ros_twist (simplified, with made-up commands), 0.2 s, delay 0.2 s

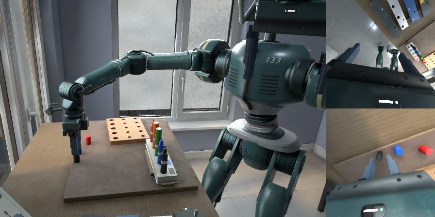R 595 -377 71, 0 -1 -100, -66 -76 0, 35. L 508 226 424, 0 0 -100, 0 -100 0, 110. Base. Camera 950 371 509, -68 -65 -34, -70 71 4

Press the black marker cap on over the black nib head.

right_twist: {linear: {x: 0.003, y: 0.001, z: -0.064}, angular: {x: 0.00, y: 0.00, z: 0.00}}
right_gripper: {position: 0.035}
left_twist: {linear: {x: 0.000, y: 0.000, z: 0.000}, angular: {x: 0.00, y: 0.00, z: 0.00}}
left_gripper: {position: 0.110}
cmd_vel: {linear: {x: 0.000, y: 0.000}, angular: {z: 0.00}}
